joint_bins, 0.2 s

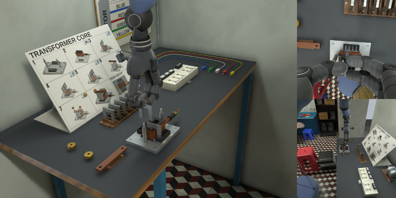R joints -17 128 -1 128 -51 16 -74, 530 -516 944, 0 1 -100, -84 -55 0, 0, tips 0 -11 159, 15 10 160, -15 10 161. Torso joints 621. Camera 834 262 1390, -34 -82 -46, -92 40 -5

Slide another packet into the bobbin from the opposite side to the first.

127 126 128 128 130 125 128 0 128 128 128 128 128 128 128 128 128 128
